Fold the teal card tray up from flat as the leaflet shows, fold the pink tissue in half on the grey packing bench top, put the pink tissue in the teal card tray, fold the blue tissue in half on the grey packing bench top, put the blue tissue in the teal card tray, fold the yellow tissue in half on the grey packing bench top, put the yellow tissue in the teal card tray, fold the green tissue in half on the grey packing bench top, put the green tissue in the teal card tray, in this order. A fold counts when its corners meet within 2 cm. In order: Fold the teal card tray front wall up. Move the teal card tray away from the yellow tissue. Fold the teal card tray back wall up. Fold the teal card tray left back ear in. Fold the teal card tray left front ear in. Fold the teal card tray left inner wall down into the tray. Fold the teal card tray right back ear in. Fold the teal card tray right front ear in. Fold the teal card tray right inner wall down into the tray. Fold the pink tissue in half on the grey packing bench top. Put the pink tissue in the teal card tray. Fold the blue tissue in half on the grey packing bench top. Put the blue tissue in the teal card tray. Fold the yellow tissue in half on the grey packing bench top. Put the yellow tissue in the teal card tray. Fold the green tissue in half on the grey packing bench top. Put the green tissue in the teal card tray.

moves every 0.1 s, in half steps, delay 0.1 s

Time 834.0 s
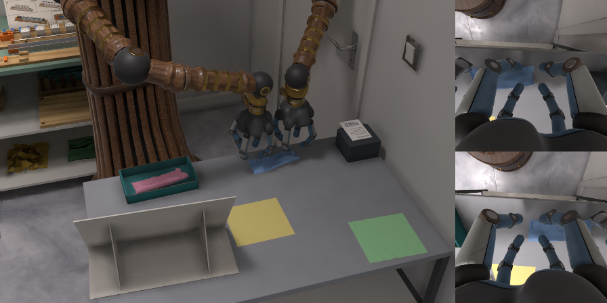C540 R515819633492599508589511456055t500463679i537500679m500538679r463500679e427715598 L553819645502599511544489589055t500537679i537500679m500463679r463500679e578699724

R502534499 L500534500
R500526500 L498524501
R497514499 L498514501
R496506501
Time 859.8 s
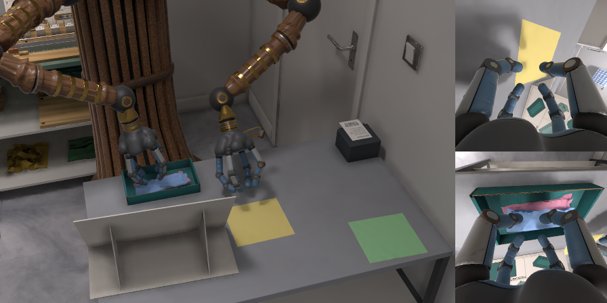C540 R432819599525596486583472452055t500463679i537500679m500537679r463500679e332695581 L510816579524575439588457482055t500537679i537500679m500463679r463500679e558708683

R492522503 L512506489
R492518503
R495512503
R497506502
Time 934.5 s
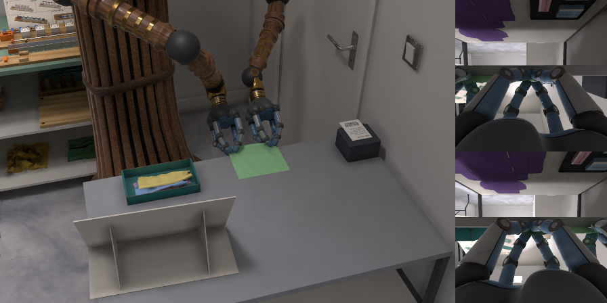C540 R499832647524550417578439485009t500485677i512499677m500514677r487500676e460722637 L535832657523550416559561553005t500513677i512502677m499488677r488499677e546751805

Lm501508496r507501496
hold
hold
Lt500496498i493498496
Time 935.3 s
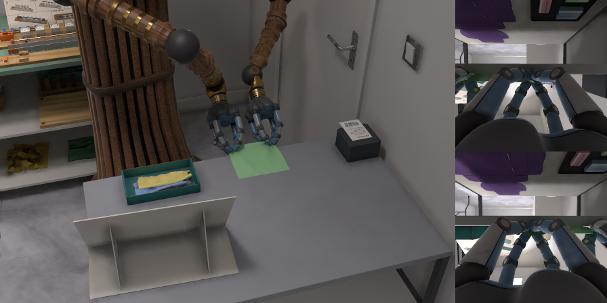C540 R499830648523554419578440483009t500485677i512499677m500514677r487500676e459719635 L535830658523553418558560555004t500512677i511502677m499488677r488499677e551747803

R495446506541500511500t500503499i496501498m500496498r503500499e459430419 L494446509541500511500m501510495
R494442512541500511500t500504498i495500497m500495497r504500498e454432422 L494442512543500509500
R493442515540500512500t500505498i493500497m501493497r505500497 L493440515541500511500
R494440516538500513500t500505497i492501496m501493496r506499496 L493440515541500511500
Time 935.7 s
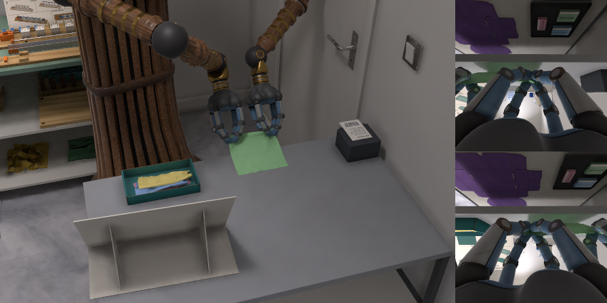C540 R498820650518576437582453468008t500486677i511499676m499514677r488501676e451704618 L534820660518575436554547570004t500512677i511502677m499489677r488499677e573718781

R495438513537502511500t500505497m501492496r507499496 L495438513538500510500
R495436513537502511500t500506497e442458443 L495436513538500510500e511366417
R495434511536500509500e442458448 L495434511537500511500e497372425
R498434504532500507500e444464454 L497432502533500509500e489368420
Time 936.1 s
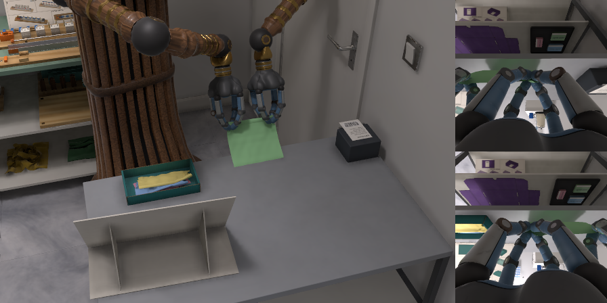C540 R497807654511591460586471457007t500487677i510499677m499513677r488501676e439694605 L533807664511591460551529581004t500512677i511502677m499489678r488499677e580687761

R501444484529500507500 L501442484529500507500e486408427
R510466462527500508500i492501496 L510464462527500508500e489448427
R517490440528500510500 L516488438528500510500e489474403
R522508419528500510500 L522508419528500510500e488500384
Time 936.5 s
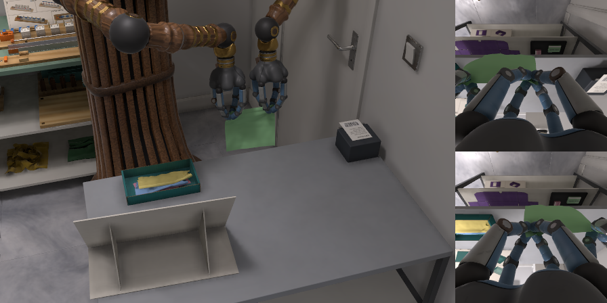C540 R498796652506598481587486453006t500488677i510499676m499513677r488502676e427689595 L534796662506598481549514586004t500512677i511502677m499489678r488499677e577667746

R524520408526500506500 L523518406526500506500e489526381
R521530408522500504500 L523526406521500505500e489548391
R522534412517500503500 L522532412516500506500e486556403
R523540414511500502500 L524540415512500504500
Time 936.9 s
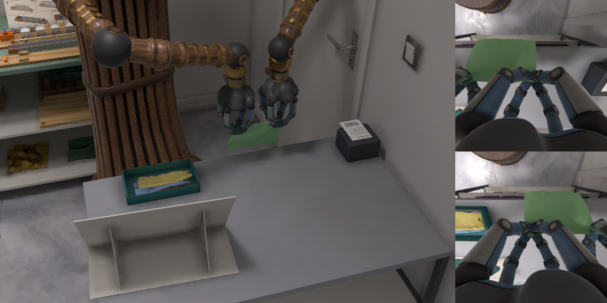C540 R502799636500600499587499451006t500488677i510499677m499513677r488502676e415696588 L538799646500600498549501587004t500512677i511502677m499488678r488499677e575671722

R522548415506502501500 L524548415507500500500
R521556418503502501500e505546507 L522554419e480570424
R518558427499500498500e512540511 L518558427498500497500e478562440
R516560438492500496500e513538513 L516560438492500496500e480560453
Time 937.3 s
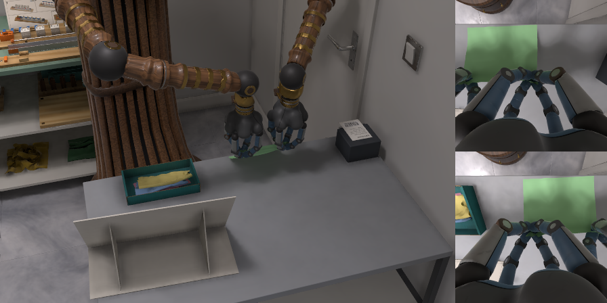C540 R508809617498600507587506451006t500488677i510499677m499513677r488502676e414706588 L543809627497600508549495587004t500512677i511502677m499488678r488499677e571685705

R509550460484500494500e515524511 L510550462484500494500e494540480
R498526494473500492500e517494508 L504526495473500489500
R490502528463500489500 L493502529464500486500
R482486556462500487500 L484486555460500488500
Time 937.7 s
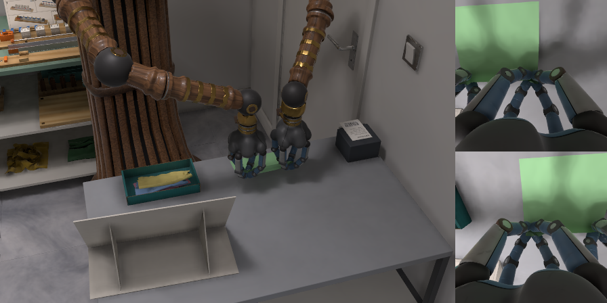C540 R511822605500600498587499451007t500487677i510499677m499513677r488502676e416709590 L547822615501600498549501587004t500512677i511501677m499489678r488499677e570692701

R482484556469500490500 L481482554468500493500
R490490528 L487490531483500497500
Rt500504498i493501496m501493497r506498498
R497502495t500502499i497501498m501497498r502498499
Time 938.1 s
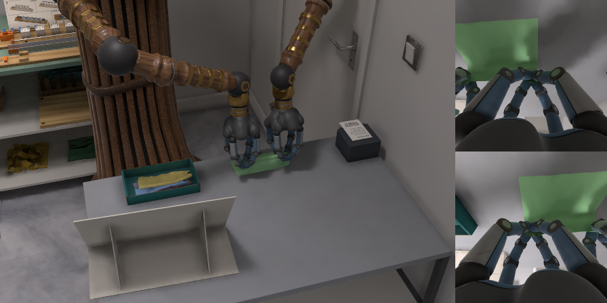C540 R509819614507597477587482453006t500487677i510499677m499513677r488502676e419703591 L544819624507597477549517585004t500512677i511501677m499489678r488499677e575688715

Rt500501500i498501499m501498499r501498500
hold
Rt500502499
R496496505 L497494507
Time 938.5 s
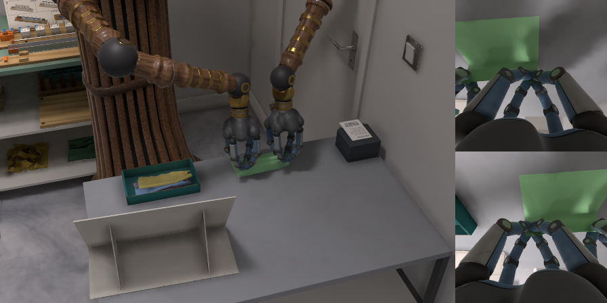C540 R508820613507597477587483453008t500486678i511500677m499514677r488501677e419703591 L544820623506597477549517585004t500512677i511501677m499489678r488499677e575688715

R496496505
hold
hold
hold
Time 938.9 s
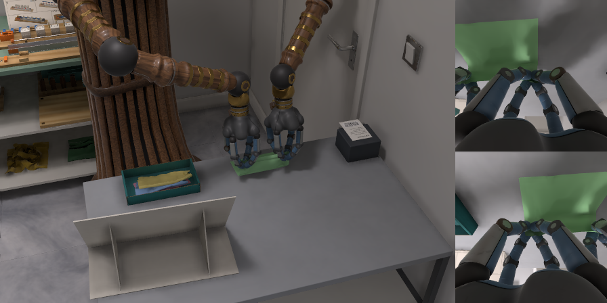C540 R508819614507597477587483453008t500486678i511500678m499514677r488501677e420703591 L545819624506597477549517585004t500512677i511501677m499489678r488499677e575687716

hold
hold
hold
hold
hold
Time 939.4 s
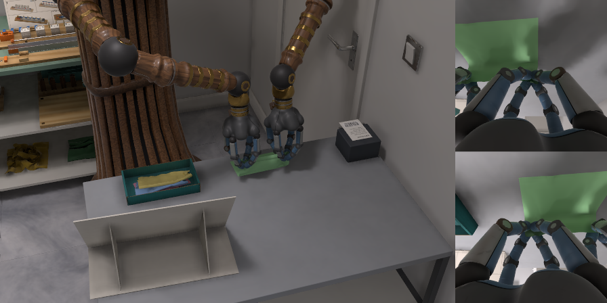C540 R508819614507597477587483453008t500486678i511500678m499514677r488501677e420703591 L544819624506597477549517585004t500512677i511502677m499489678r488499677e575687716

hold
hold
hold
hold
